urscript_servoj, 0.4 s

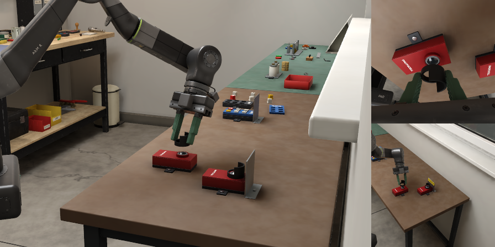R joints -1 53 66 -16 84 -31, 595 -111 934, -37 -28 -89, 60 -80 0, 40. Torso joints 455. Base. Camera 187 -1327 1341, 31 91 -27, 95 -32 1
servoj([-0.0227, 0.9230, 1.1472, -0.2752, 1.4697, -0.5375])
rq_move(161)
set_torso([0.455])
set_base([0.000, 0.000, 0.0000])

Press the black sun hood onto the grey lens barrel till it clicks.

servoj([-0.0228, 0.9409, 1.1500, -0.2767, 1.4494, -0.5343])
rq_move(183)
